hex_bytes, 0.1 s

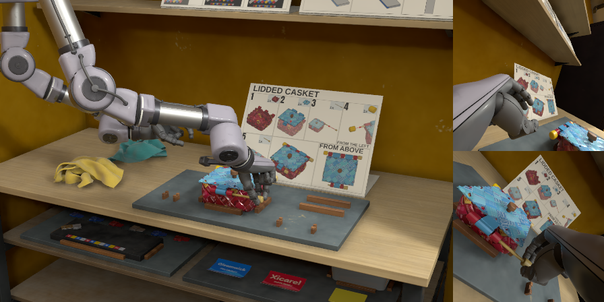R 78 607 1441, 23 97 4, 45 -14 88, 11, tips 14 34 124, 22 60 125, 5 60 125, -12 43 56, -28 40 51. L -125 538 1731, 80 39 -45, -59 43 -68, 28, tips 15 -25 124, 22 -68 125, 5 -68 125, -11 -40 66, -27 -38 59. Base. Camera 1484, 0 32 95, 100 1 0

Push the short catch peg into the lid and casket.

7BA8008118197E6824FFF800800800800800800800800800800800800800800800800800800800800800B64800800800800800800800800800800800800800800800800800800
